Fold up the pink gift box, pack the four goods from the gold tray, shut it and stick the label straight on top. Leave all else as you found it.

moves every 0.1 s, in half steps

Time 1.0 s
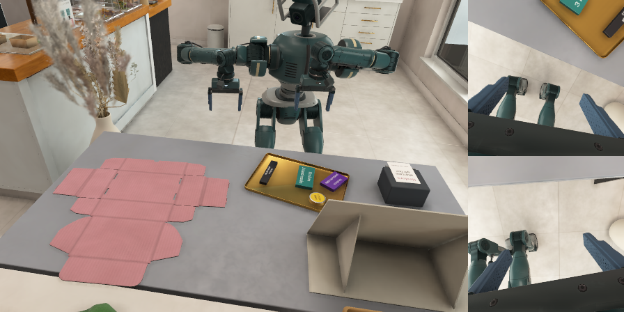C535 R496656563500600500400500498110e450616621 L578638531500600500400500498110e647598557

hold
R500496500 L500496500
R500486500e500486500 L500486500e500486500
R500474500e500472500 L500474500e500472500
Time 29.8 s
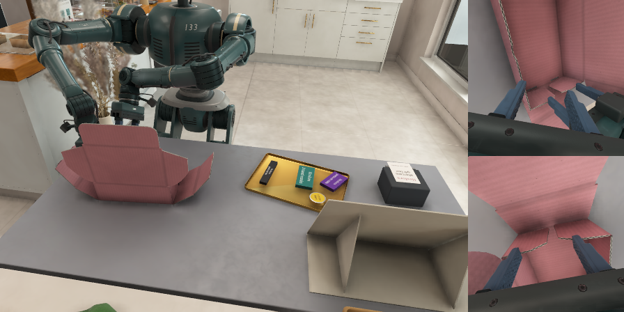C535 R398663463509600499507501600079e352573516 L416648479493584446455449426061e485584477

L584470459503532482500
L586478463505530481500
L591488463503530480500
L593498467503532480500
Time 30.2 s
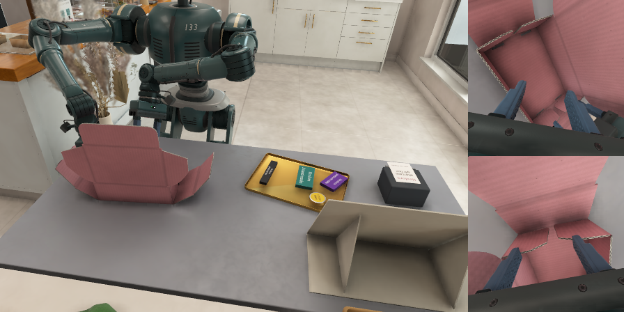C535 R398663463509600499507501600079e352573516 L435643471492586450432459439061e507576473

L594502469503532480500
L595504471502532481500
L595504471502532481500
L596504470503532480500
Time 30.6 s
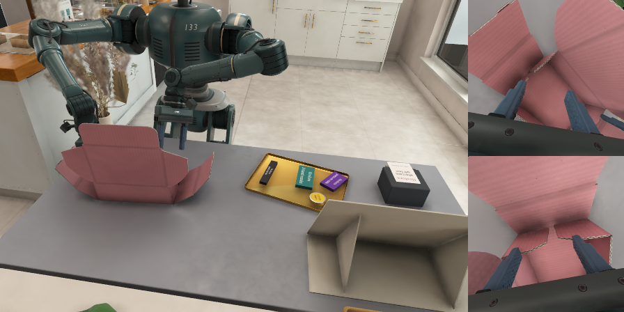C535 R398663463509600499507501600079e352573516 L457644464493588453414471458061e531572476

L595504471503532480500
L596504470503532480500e596486543
L596504470503532482500e585488550
L596504470502532481500
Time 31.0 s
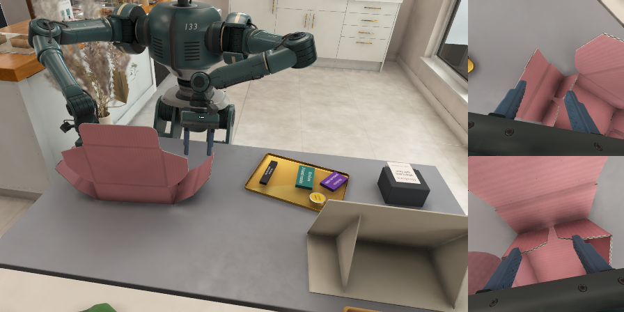C535 R398663463509600499507501600079e352573516 L478645458494590457403485481061e552569486

L596506473503532480500
L588514474505530481500
L574530476502526484500e547528541
L544562486500516490500
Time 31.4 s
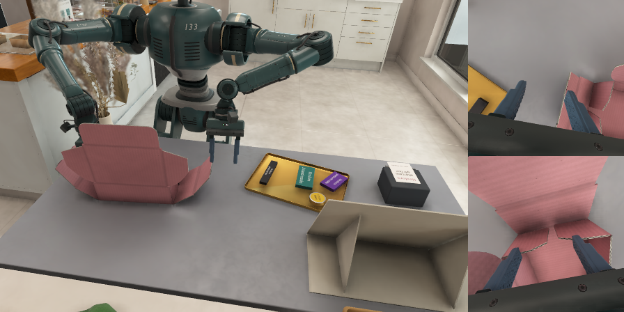C535 R398663463509600499507501600079e352573516 L497648452497591459400498503061e566572497

L515588494
L486568499
L466526502
L446482502500500500500
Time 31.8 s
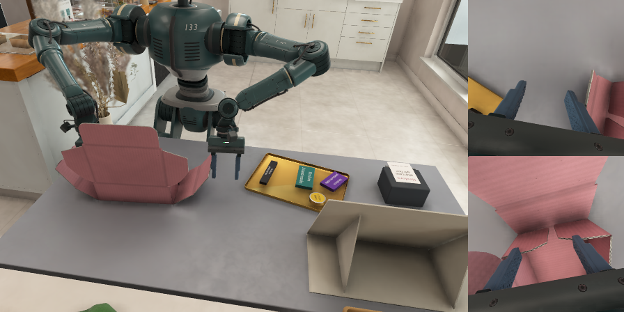C535 R398663463509600499507501600079e352573516 L496661452498591459400500505061e562578493

L433452502
L424448505
L418456505
L416466504
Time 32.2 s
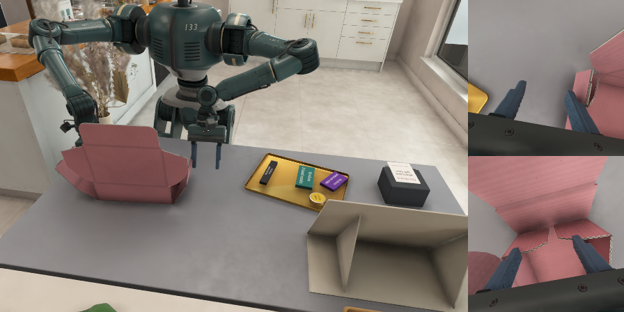C535 R398663463509600499507501600079e352573516 L480651453498591459400500505061e550574485

L418476503e425482463
L420488502
L425498503
L432518504
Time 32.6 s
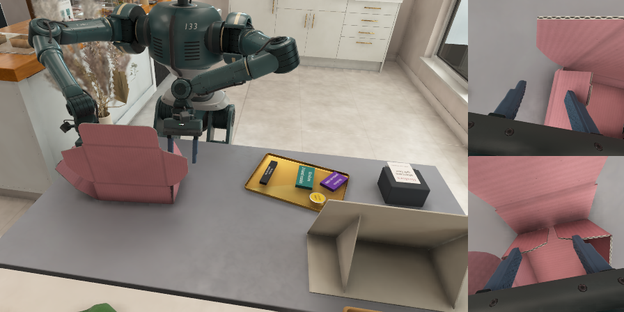C535 R398663463509600499507501600079e352573516 L462648454498591459400500505060e534572477

L440538502
L455550503
L468556503
L482556501
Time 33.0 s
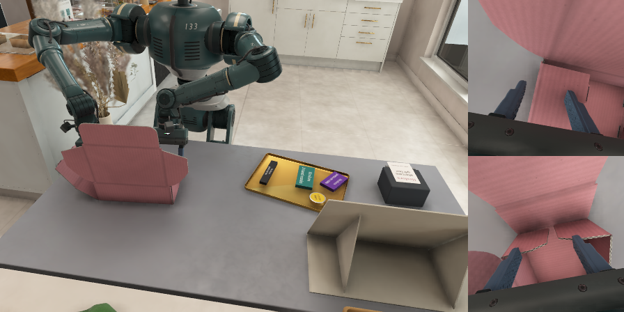C535 R398663463509600499507501600079e352573516 L453656454498591459400500505060e522578474

L493550500500502500487
L503544500
R498514506500500500490 L507538500500500500482
L510536500
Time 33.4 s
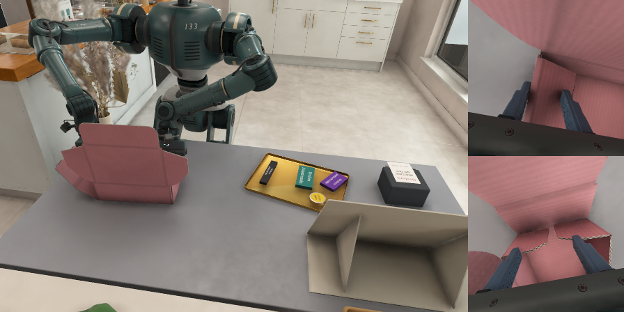C535 R398663463509600499507501600078e352573516 L452667454498591459400500506043e520584474

L507538500503500500492
L507534498
R498510503502500501500 L508530499500500500495
L514520498498496493500
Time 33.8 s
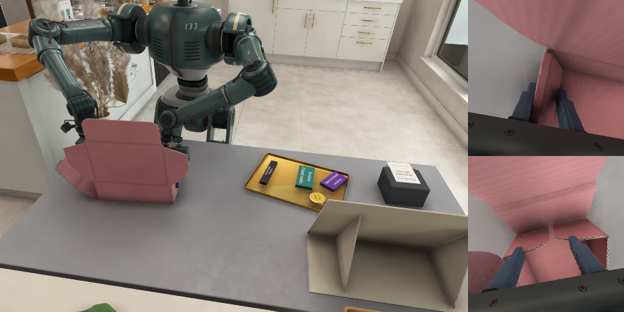C535 R398663464509600499507501600069e352573516 L454674454498591459400500506031e521588474

L517506498500494487485
L518498496501494486500
L524500495501494486500
L522508497499494484490
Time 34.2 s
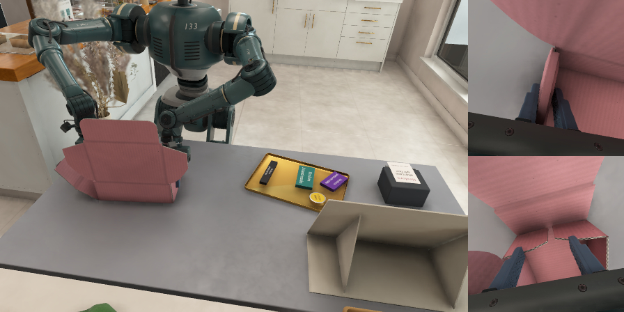C535 R398663464509600499507501600069e352573516 L456673454502591459400504503020e520587474

L514504495500496487490
L508502496500496490492
hold
R499510502
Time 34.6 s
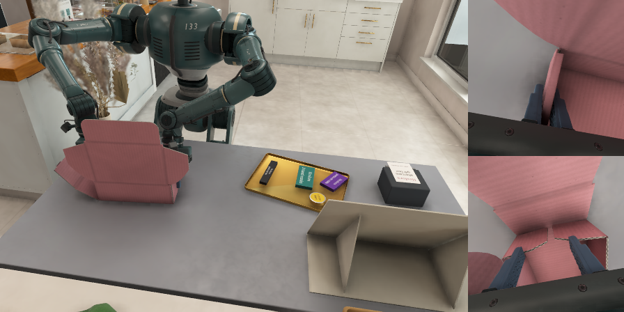C535 R398663464509600498507501600069e352573516 L457674454504591459400506503012e520587474

L505502496500496493495
hold
L505504496500496490504
hold
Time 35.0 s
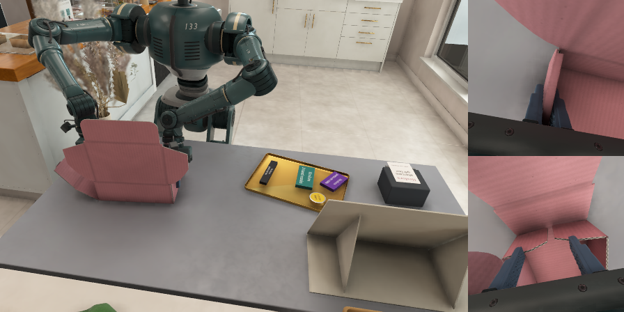C535 R398663464509600498507501600069e352573516 L457673454503591459400505504011e520587474

hold
L505504496500494490500
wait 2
L502524497502500501500
L502542497503504510500
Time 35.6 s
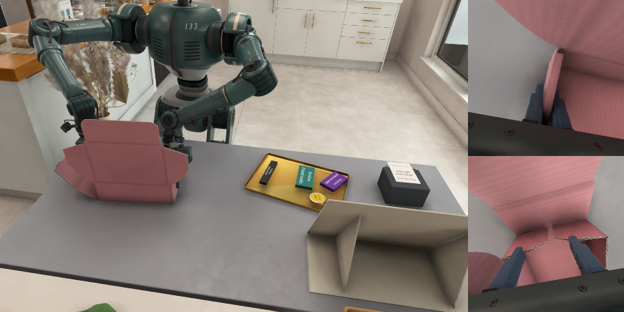C535 R398663464509600498507501600069e352573516 L456674454500591459400502505010e522588474

L503546500502502504500e499520502
L504550498501500498504
L504546498
L503544500503500500510
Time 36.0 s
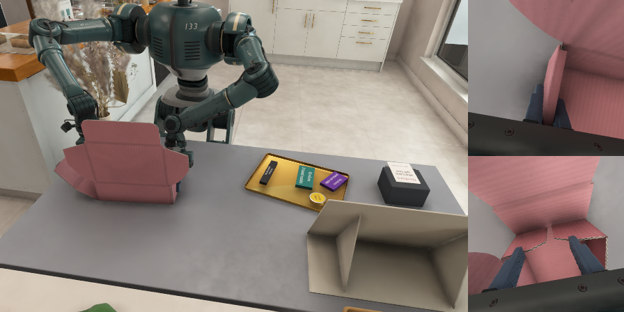C535 R398663464509600498507501600069e352573516 L456678454498591459400500505010e522589474

L503540500503500500504
L503540500
hold
hold
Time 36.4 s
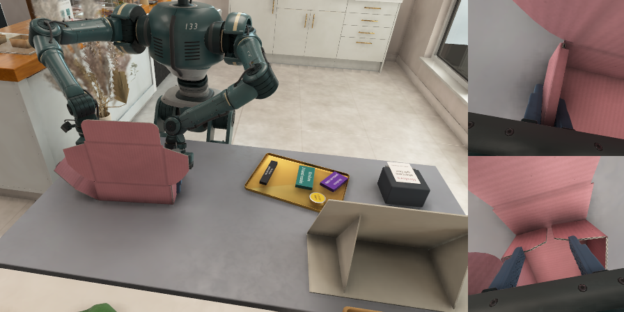C535 R398663464509600498507501600068e352573516 L456679454498592460400500505014e521590474

L504534498
hold
L506532495494500498500
hold
hold
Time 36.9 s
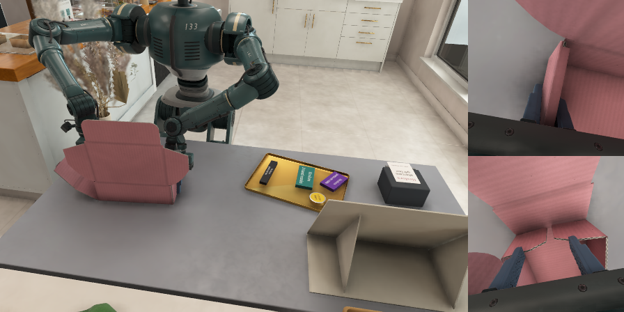C535 R398663464509600498507501600068e352573516 L456679455497592462400499506014e522590474

R498492499499486504500 L506522495
R497472498496470509500 L506514495
R498458496493466510500 L506512495
R497454498491466508500e498462509
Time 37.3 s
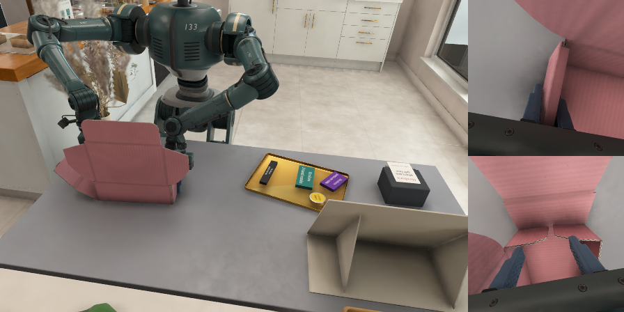C535 R398658464504600496489504599069e352570517 L456679454497592462400499506014e522590474

R495458496491466508500
R491462496493466510497 L502514497
R484470495493466510500
R476478495493468510500
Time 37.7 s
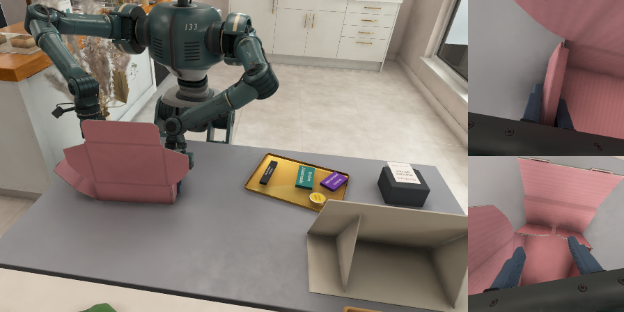C535 R395649463499599490463509592066e351563520 L456679454497592461400500506014e522590474

R467488497493468510500
R460494497493466510500
R454498495493466510500
R454500495493468510500
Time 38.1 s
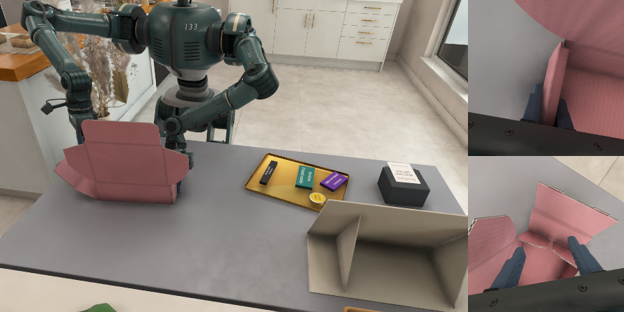C535 R387647463496598483440511579066e346562524 L456679454497592461400500506014e522590474

R454502495493468510500
R454500495492466511497
R454500495492466511500
R455500496493468510500e471516531
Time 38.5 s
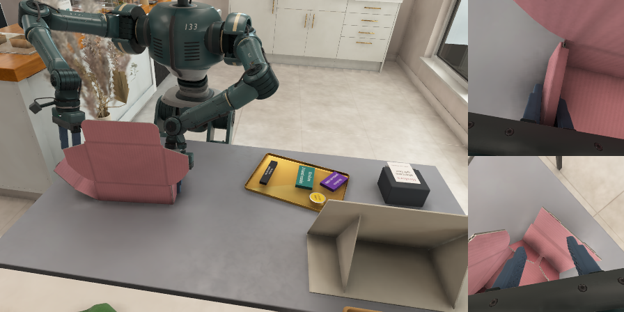C535 R377646462494597475421510560063e340563531 L456679454497592461400500506014e522590474

R454500495493468510500e470520533
R454502495493466510500
R455500496493466510500
R455500496493466510500
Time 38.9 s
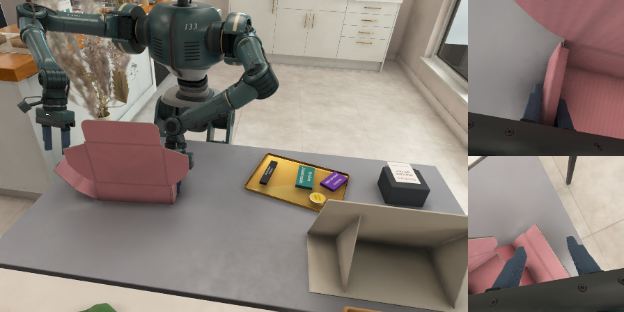C535 R367646461495594468407507537063e334566538 L456679454497592461400500506014e522590474

R456500494493468510500e479518531
R455504496493468510497e479526531
R460514497493468510500e481522531
R468528496494474508500
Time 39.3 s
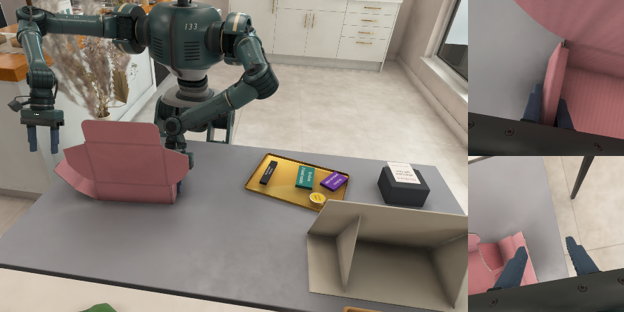C535 R357647461497592461401502512060e329570545 L456679454497592461400500506014e522590474

R481562495496484505500
R497586498
R517568498
R534528495
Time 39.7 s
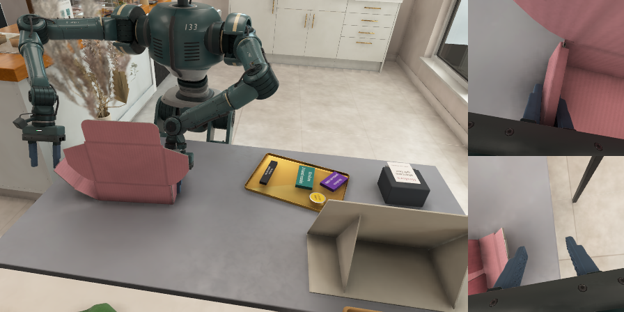C535 R356661460498591459400500505060e330576543 L456679454497592461400500506014e522590474

R552484494
R569454495
R580446493
R584454491e526470462
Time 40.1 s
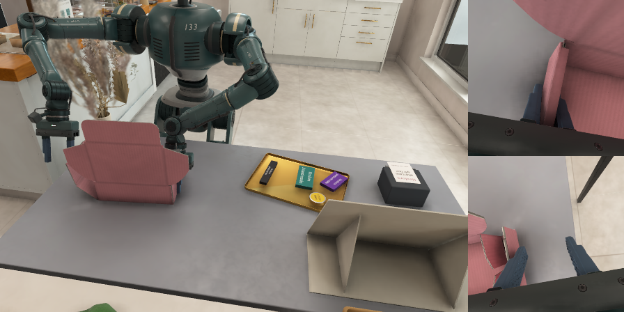C535 R370654459498591459400500505060e333573538 L456679454497592461400500505014e522590474

R586466493
R584476491
R580488493
R573498493
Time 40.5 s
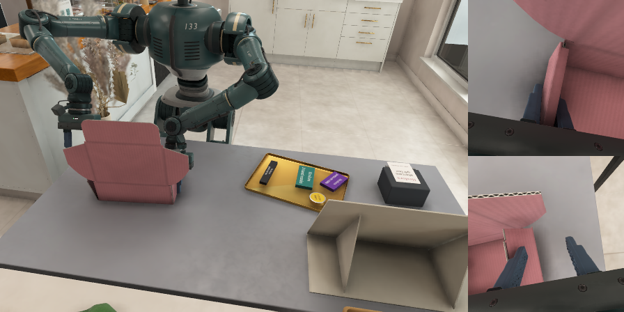C535 R388648458498591459400500505060e340569529 L456679454497592461400500505014e522589474

R568520494
R560538493
R545550497
R532554497
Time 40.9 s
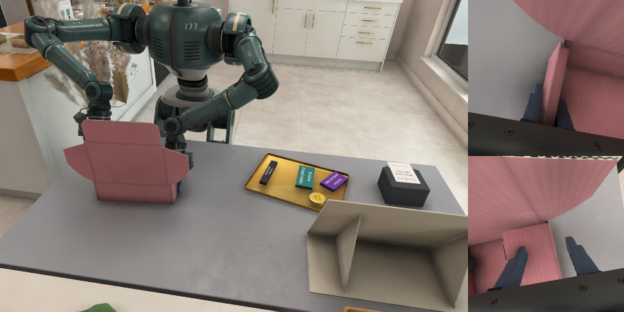C535 R401655457497591459400500506059e348573520 L456679454497592461400500505014e522589474

R518556499e520524480
R506554499501500498488e511526488
R497546500e508526493
R490538500500500500484
